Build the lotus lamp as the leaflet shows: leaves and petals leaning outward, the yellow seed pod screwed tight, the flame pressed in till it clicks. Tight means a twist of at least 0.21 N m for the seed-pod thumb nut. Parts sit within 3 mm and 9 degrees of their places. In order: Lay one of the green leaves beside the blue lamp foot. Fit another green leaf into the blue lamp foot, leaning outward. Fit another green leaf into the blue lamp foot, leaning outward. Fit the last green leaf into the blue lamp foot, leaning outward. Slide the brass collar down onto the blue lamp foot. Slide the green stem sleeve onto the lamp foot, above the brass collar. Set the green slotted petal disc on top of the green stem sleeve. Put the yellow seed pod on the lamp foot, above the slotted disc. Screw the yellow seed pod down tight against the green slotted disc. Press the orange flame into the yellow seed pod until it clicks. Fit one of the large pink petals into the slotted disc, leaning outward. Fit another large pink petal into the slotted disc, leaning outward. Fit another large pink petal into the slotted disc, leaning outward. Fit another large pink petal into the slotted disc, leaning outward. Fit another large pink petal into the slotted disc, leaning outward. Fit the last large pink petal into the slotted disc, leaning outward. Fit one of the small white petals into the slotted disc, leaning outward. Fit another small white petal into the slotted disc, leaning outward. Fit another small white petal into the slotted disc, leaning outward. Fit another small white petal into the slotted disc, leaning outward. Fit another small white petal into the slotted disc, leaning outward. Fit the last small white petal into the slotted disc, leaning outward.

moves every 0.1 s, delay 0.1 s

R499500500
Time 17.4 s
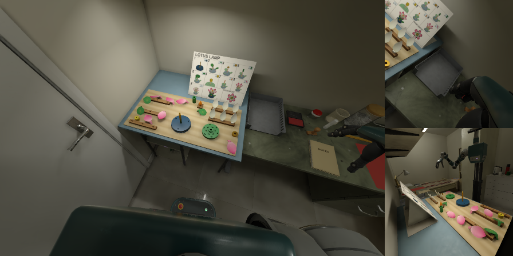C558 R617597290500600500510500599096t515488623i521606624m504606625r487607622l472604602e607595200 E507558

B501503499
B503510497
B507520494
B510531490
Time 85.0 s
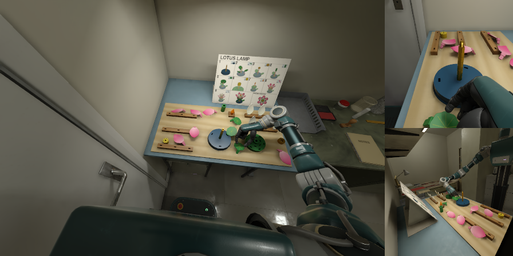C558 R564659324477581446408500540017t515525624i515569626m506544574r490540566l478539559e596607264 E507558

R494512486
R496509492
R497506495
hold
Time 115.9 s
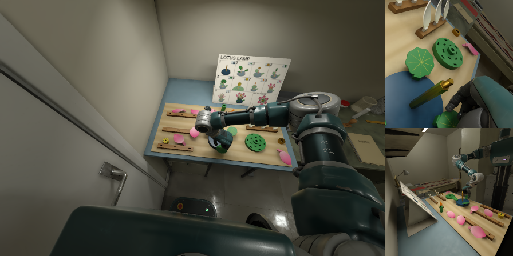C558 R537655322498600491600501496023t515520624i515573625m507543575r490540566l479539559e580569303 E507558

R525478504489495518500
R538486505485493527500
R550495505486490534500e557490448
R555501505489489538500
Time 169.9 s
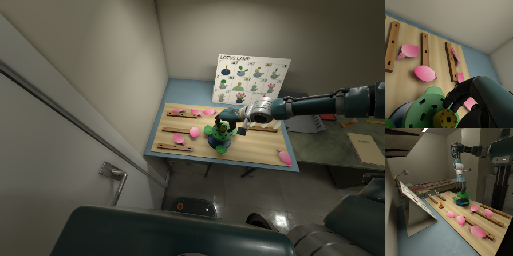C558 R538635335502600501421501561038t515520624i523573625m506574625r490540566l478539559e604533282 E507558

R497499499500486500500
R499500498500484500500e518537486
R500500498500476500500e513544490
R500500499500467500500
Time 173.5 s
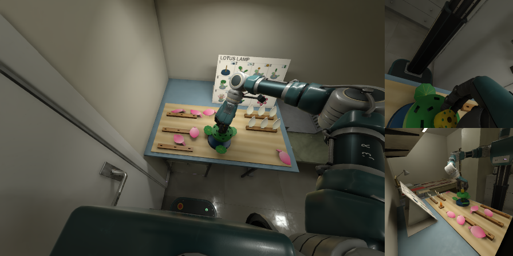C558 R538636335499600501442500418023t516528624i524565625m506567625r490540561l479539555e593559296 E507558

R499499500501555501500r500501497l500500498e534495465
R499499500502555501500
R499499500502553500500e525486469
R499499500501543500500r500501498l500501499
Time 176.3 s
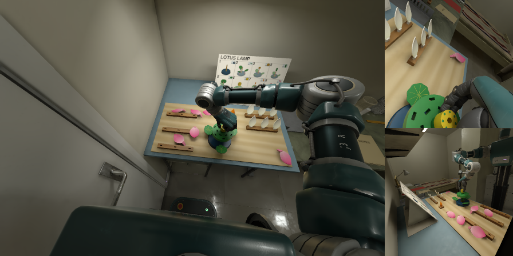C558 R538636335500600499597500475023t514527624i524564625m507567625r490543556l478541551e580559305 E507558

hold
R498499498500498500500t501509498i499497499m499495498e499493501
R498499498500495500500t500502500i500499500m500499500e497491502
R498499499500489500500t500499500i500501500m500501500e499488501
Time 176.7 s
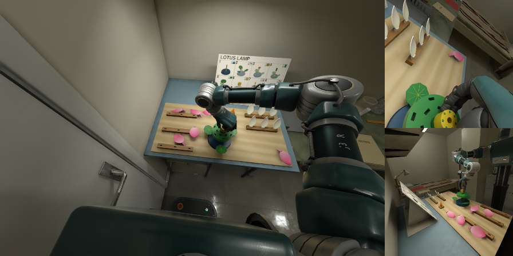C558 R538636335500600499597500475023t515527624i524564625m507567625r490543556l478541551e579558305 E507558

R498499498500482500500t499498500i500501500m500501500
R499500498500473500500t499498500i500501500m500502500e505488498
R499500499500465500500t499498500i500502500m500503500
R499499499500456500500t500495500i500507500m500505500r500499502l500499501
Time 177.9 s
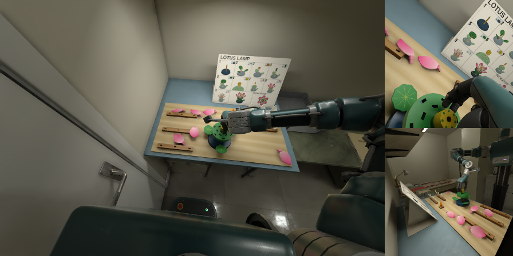C558 R538636334502600498502502600039t514520624i524574626m507573626r490540565l478539557e605548285 E507558

R498500500500448501500l501500502
R499498501501462501500
R500498501500479501500
R500499500499487501500e490482507
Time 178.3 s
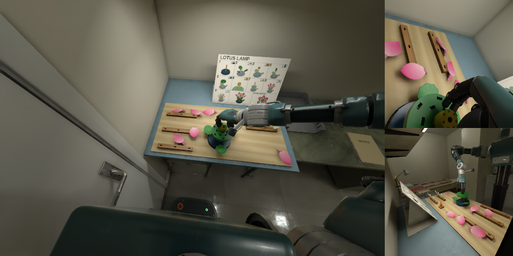C558 R537636334502600501436501577039t514520624i524574626m507573626r490540566l479539559e607537280 E507558

R500499500500488500500e496494503
R501499499500488500500e498498501
R500500499500488500500e499501501
R498500500501487500500
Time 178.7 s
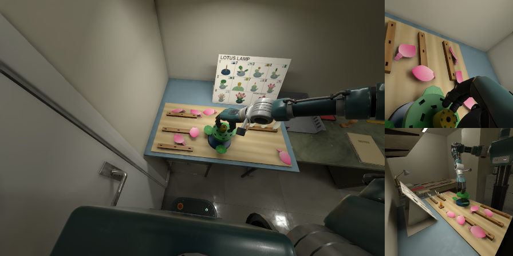C558 R538635335501600500423501564039t514520624i524574626m507573626r490540566l479539559e605533281 E507558

R497500499500487500500
R498500498500485500500
R499500498500477500500e516544487
R499499499500470500500e511548492
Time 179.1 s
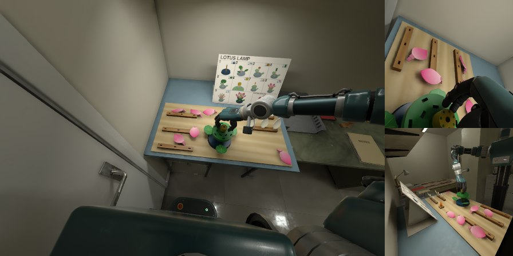C558 R538635335501600501412500547039t514520624i524574626m507573626r490540566l479539559e608540279 E507558

R500499499500465500500
R500500500500458500500e491530512
R498500500500450500500
R498499500500445499500
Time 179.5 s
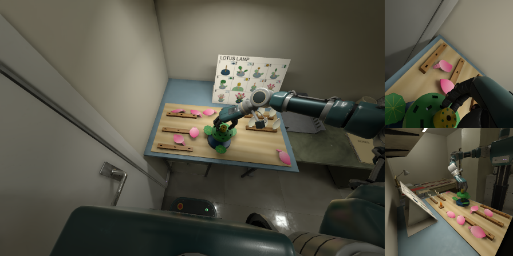C558 R538636335500600502400500498039t514520624i524574626m507573626r490540566l479539559e609557280 E507558

R498499500500444499500e466506537
R499500499500444499500
R499499500500444499500e463498532
R499499500500444499500e462493530
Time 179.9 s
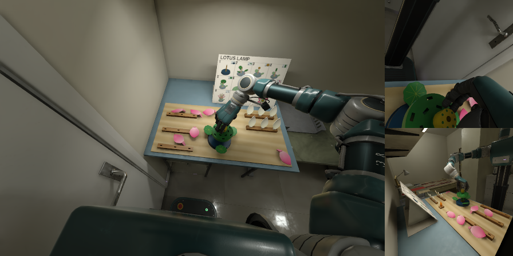C558 R538636335498600502433500426039t514520624i524574626m507573626r490540566l479539559e596561293 E507558

R499499501500444498500e463488526
R499500500500444498500
R499499500501444498500e473491516
R499499500501444498500
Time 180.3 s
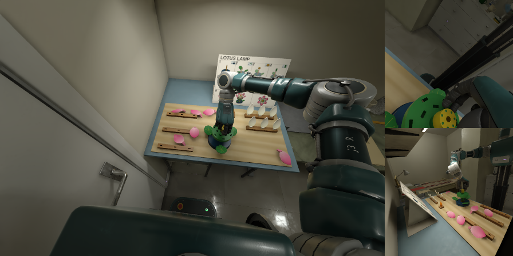C558 R538636335497600500508500400039t514520624i524574626m507573626r490540566l479539559e582558303 E507558

R500499500501447498500e483486509
R499500500501465499500
R499499501501486499500
hold
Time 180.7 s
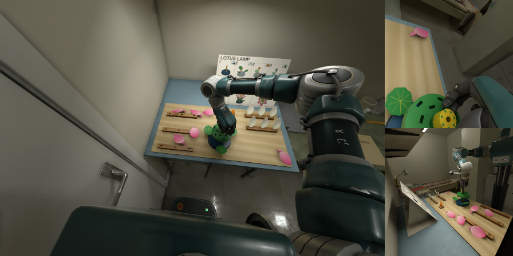C558 R538636335498600499571501429039t514520624i524574626m507573626r490540566l479539559e576554307 E507558

hold
R499499499500502499500t501502501i500497500m500497500
R500498499500504499500t501504501i500494500m500494500
R500499499500506500500t500505500i500494500m500494500
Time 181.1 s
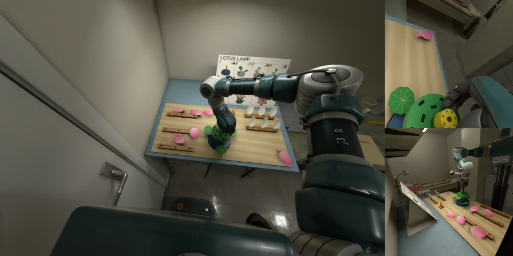C558 R538636335499600499572500430038t515520624i524573626m507573626r490540566l479539559e575554307 E507558

R499500499500508500500t500506500i500494500m500494500
R499500499500512500500t500506500i500494500m500494500
R499499499500517500500t500505500i500494500m500499499
R499500499501526500500t500503499i499498499m499496498
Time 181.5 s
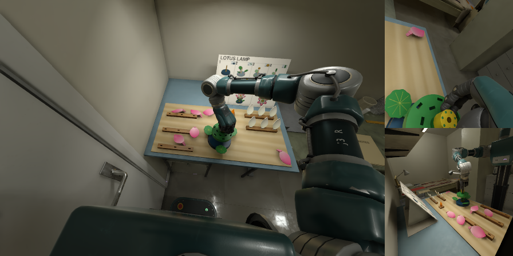C558 R538636335499600499563500422025t515526625i524566626m507567627r490540566l479539559e576555307 E507558

R499500499501535500500t501509497i499497498m499493497r500500498l500500499e510508495
R499500499500544500500t502511497i498495498m499491497r500500497l500500497
R499499499501551500500i499495499m500492498r500500497l501500497e521506488
R499499499501555501500r500500497l501501497
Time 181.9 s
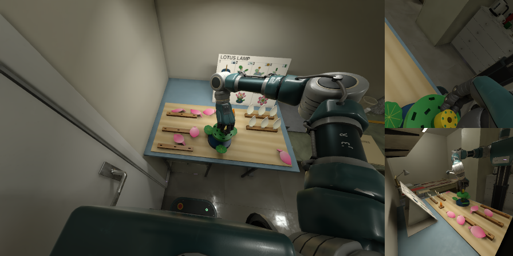C558 R539635335499600500518500402023t515528624i524565625m506567626r490540565l479539558e581557305 E507558

R499499499501556501500t501511497i499494498m500492497r500500497e532504479
R499499499501555501500t501512497i499492498m499491497r500500497l500500498
R499499500501555500500t501514496m499490496r500500497l500500498e535499471
R499499500501556500500l500500498
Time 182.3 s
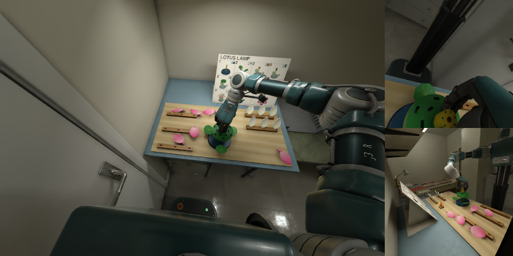C558 R538635335500600501440500420023t516528624i524565625m506567626r490540561l479540555e594559296 E507558

R499499500501556500500r500501497l500501498e534495464
R499499500502554500500t500513497l500501498
R499499500502552500500e524486469
R499499500502542500500t499513496m500491497r500501499l500501499
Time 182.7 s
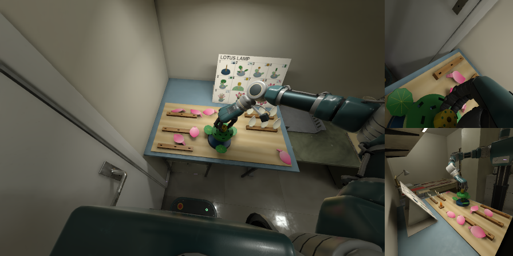C558 R538635335501600500401501488022t516528624i524565626m506567626r490541558l478540552e607557282 E507558

R499499501502531500500
R500499501501525500500
R500499500501524500500t499514496r499501499e498473501
R500499500501524499500e497476502
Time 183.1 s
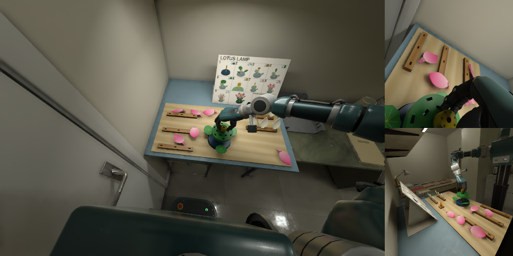C558 R538636335501600500408501539023t516528624i525564626m506566626r490542557l478541551e612552276 E507558

R499499500501523499500e502495496
R500499500501522499500e508516489
R500499500501523499500e509525488
R500499500501524499500
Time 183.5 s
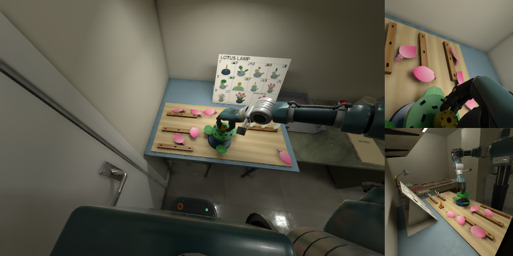C558 R538635335501600500427501568022t515528624i524564625m506566626r490542556l478542551e613548275 E507558

R500500500501528499500
R500500500501536499500
R500499500501543499500
R500499500501549499500t499513497i498494498m500492498r500501499
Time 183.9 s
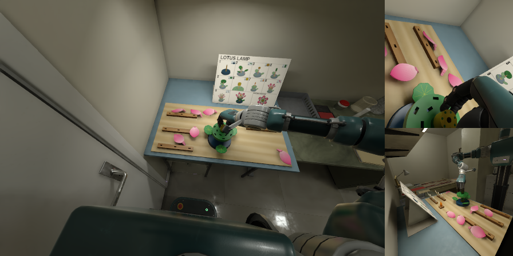C558 R538636335501600499462501592022t515528624i524564625m506566626r490542556l478542551e614558273 E507558

R500500500501553499500t499514496i498493498m500492497e475518532
R500500500500556499500
R500499500500556499500
R500499499500556499500t500515496i499494498e463521532
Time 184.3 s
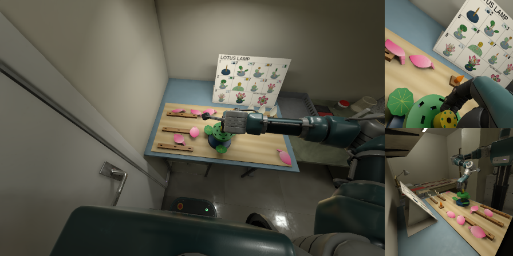C558 R538636335500600499536501593023t515527624i524563625m507566626r490543556l478542551e604567284 E507558

R501500498500556499500e463506532
R500500498499556499500t500510498i499496499m499494498e464489532
R500499498499554499500t500511497e467478529
R500499499500549499500t500513497i499495499m499493498e472481522
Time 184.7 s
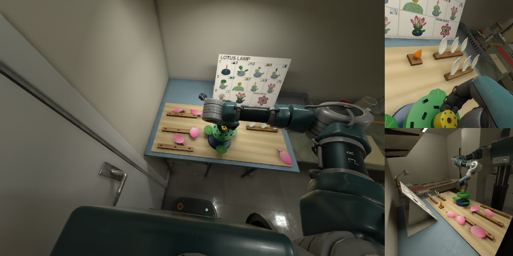C558 R538636335500600498593501537023t514527624i524563625m507566626r490543556l478542551e589570297 E507558

R499499499500544499500t501515496i499494498
R499499498500535500500m500492497e491516502
R499499498500519500500t501513496i499495498m500492497
R499499498500506500500t501514496i499494498
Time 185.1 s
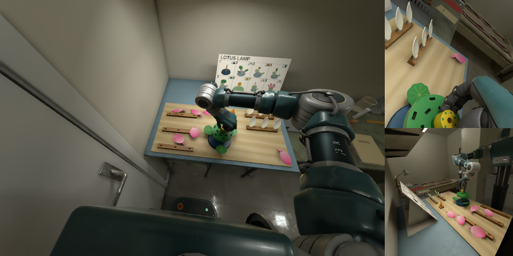C558 R538636335500600498596500473023t514527624i524563625m506566626r490543556l478542551e581568303 E507558

Rt501515496
hold
Rt501509498i499496499m500495498
R498499499500497500500t500502500i500499500m500499500
R498499499500493500500t500499500i500501500m500501500e501493501
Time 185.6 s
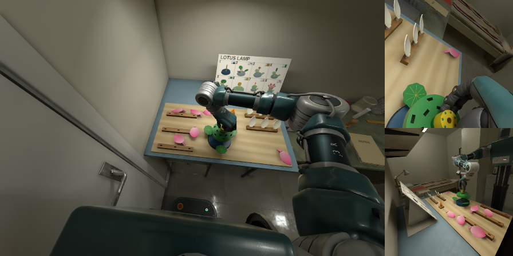C558 R538636335500600498595500467023t514527624i524563625m507566626r490543556l478542551e581569302 E507558

R498499499500486500500t500499500i500502500m500502500
R499499499500479500500t499498500i500502500m500502500
R499500499500471500500t499498500i500502500m500503500
R499500499500462500500t499494500i500507500m500506500r500498502l500499501e512486495
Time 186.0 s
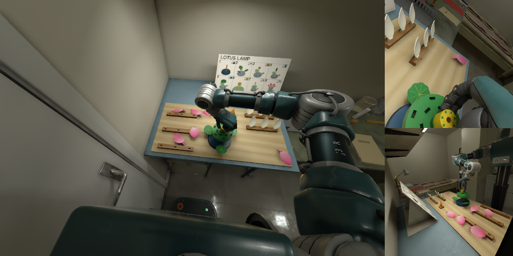C558 R538636335500600498599500486028t515525624i525566625m507568626r490543556l478542551e582567303 E507558

R499500498500451500500t500494500i499506500m500504500r500499504l500499503
R499499499500444500500t500497500r500497505e526478485
R498499498500442500500t501500500i499502500m500500499r500499506l501499505
R498498499500441500500i500501500r500500504e536480472
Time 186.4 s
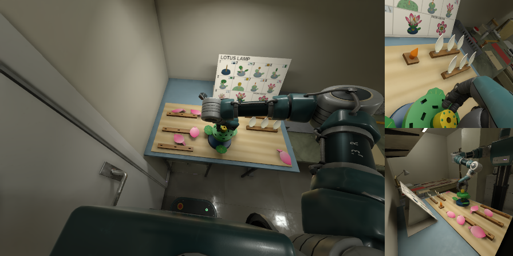C558 R538636335501600498586500551039t514519625i524572625m507573626r490541560l478540554e589560299 E507558

R498499499500441501500r500501503l500500503
R499499498500441501500r500500502l500500502e537481461
R500499498500441500500r500500502
R499499499500443500500e522479470
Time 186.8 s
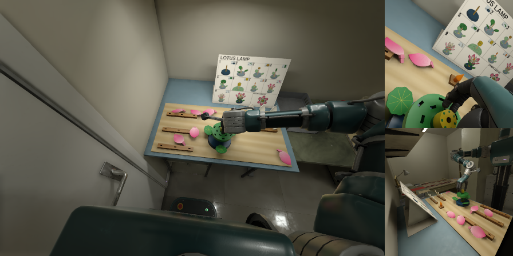C558 R538636335502600498516501599038t515520625i524573625m507573625r490541564l478540558e604552286 E507558

R499499499500447501500r500500501l501500501
R499499499500452502500e493460500
R499498501500465502500e484459510
R500497502500479501500e485472510
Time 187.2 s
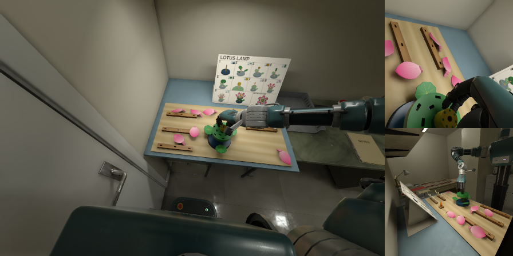C558 R537636334502600500441502581038t515520625i524573625m507573625r490541566l479540559e608539280 E507558

R500499500500486500500e493489505
R501500499500487500500e498498502
R500500499500487500500e501504500
R498500500500487500500
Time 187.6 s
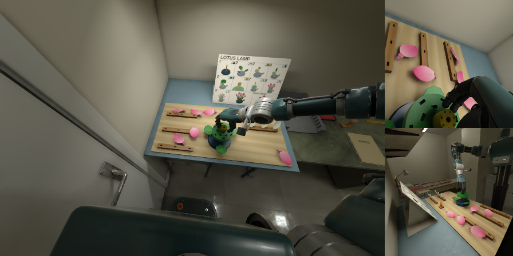C558 R538636335501600500422501562038t515520625i524573625m507573625r490541566l479540559e605533282 E507558

R497499499500487500500
R499500498500487500500
R499499498500487500500e511529491
R499500499500479500500e509538493
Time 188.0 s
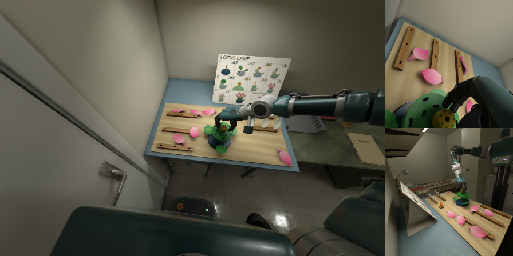C558 R538635335501600501411501547038t515520625i524573625m507573625r490541566l479540559e608541279 E507558

R500500499500468500500e504539499
R500500499500461500500
R499499500500453500500
R498499500500446500500
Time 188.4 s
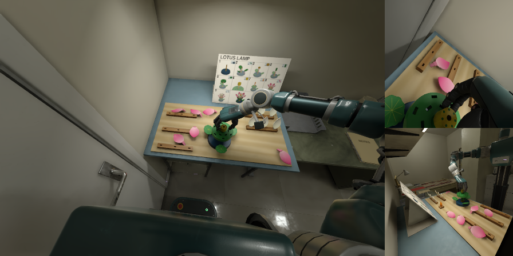C558 R538635335501600501400501506038t515520625i524573625m507573625r490541566l479540559e609554279 E507558

R498500500500442500500e467508537
R498500500500440499500
R499499500500440499500e459502537
R499500500500441499500
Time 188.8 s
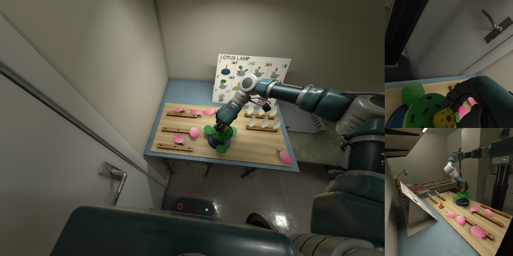C558 R538635335499600502428500430038t515520625i524573625m507573625r490541566l479540559e597559292 E507558

R499499500500441498500e460490528
R499500500500441498500
R499500500500440498500e469489518
R500501499501442498500
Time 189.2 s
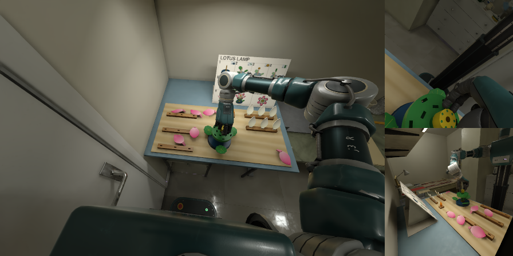C558 R538636335497600500507500400038t515520625i524573625m507573625r490541566l479540559e582558304 E507558

R500499500501460498500e485490508
R500498500500483498500
hold
R499500500
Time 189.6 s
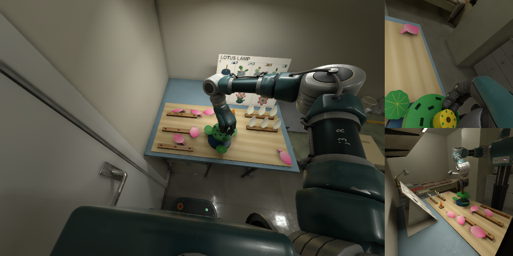C558 R538636335499600499560500420038t515520625i524573625m507573625r490541566l479540559e576553307 E507558

R499500500501500500500
hold
R499499499501501500500t500505500i500495500m500496500
R498500499500503500500
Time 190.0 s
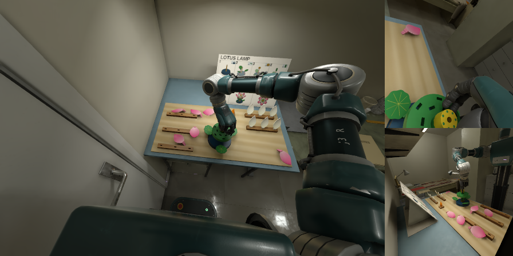C558 R538636335499600499560500420038t515520625i524573625m507573625r490541566l479540559e576553307 E507558

R498500499500505500500t500505500i500495500m500495500
R498500499500506500500t500505500i500495500m500495500
R499500499501509500500t500504500i500495500m500495500
R499500499501514500500t500505500i500499500m500501500
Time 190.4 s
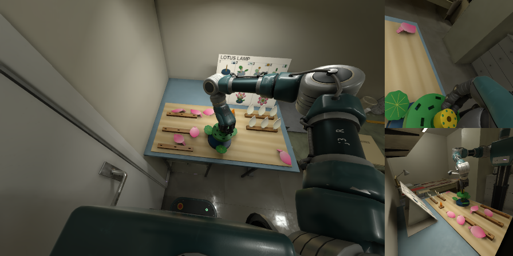C558 R538636335499600499555500417027t515526625i524567626m507568625r490541566l479540559e576554307 E507558

R499500499500520501500t500504499i499498499m499498499
R499500499500528501500t501509497i499495498m499494497r500500497l500500498e508505496
R499500499500537500500t501509497
R499499499500546500500m500494498r500500497l501500497e521505487
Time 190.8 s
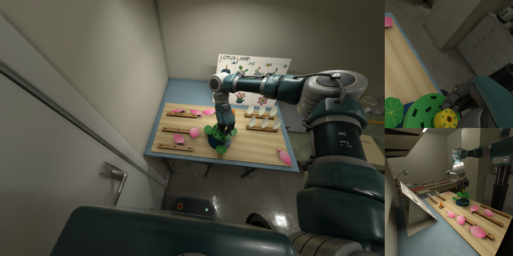C558 R538637335498600500529501404024t515528624i524566625m506568625r490541565l479540559e579556305 E507558

R499499498500552501500r500500497
R499499499501554501500l501500498e533504478
R499499499501555500500r500500497l500500498
R498499499500555500500t501510498i499494499l500500498e536499469
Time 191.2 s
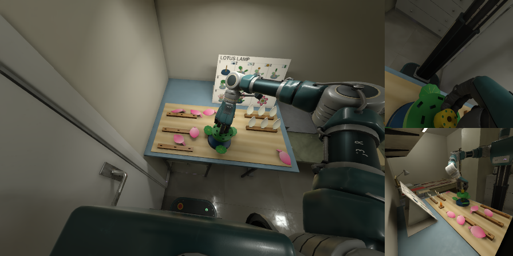C558 R538636335499600501457501410024t515528624i524566625m506568625r490540561l479540556e590558298 E507558

R498499499500554501500t501511497m500493498r500501497l500500498
R498499499501554501500l500501498e533494465
R498499499501552501500t500508498i499495499m500495499r500501497l500501498
R498499499501548501500e522487473
